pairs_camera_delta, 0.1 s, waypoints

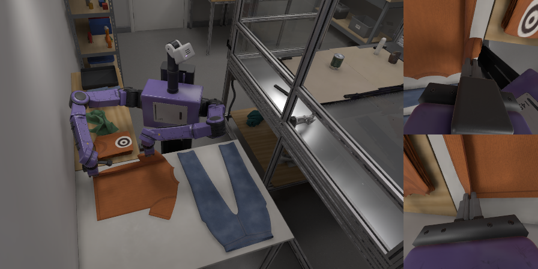R -572 209 1554, -16 48 86, 28 86 -43, 5. L -297 108 1600, -17 48 86, -29 -86 43, 5. Base. Camera 1329, 7 -71 -70

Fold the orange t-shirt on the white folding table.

R: position x=+9 y=+23 z=-18 rotation rx=+13.2 ry=-2.7 rz=+3.9 grip=+1 | L: position x=+26 y=+67 z=-46 rotation rx=+13.1 ry=-2.1 rz=+3.7 grip=+1 | base forward=+1 left=+0 turn_left=+0.1
